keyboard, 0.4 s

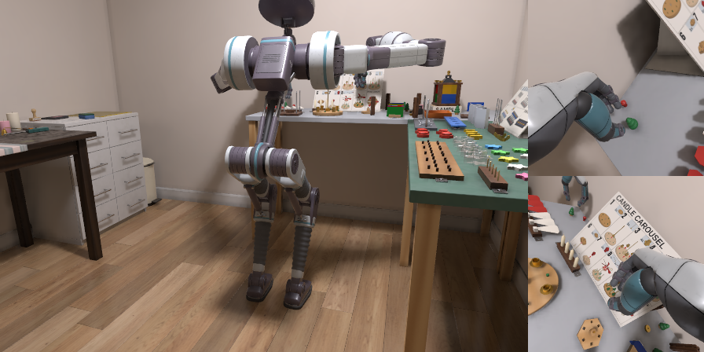R 577 66 2285, 0 100 0, -18 0 98, 25, tips 21 35 153, 34 81 154, 9 81 154. L 139 144 2627, 4 100 2, -79 4 -61, 36, tips 21 -29 154, 33 -86 155, 9 -86 154. Base. Camera 1032, -1 26 97, 100 2 0

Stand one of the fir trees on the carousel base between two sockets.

L> d2 f2 s2
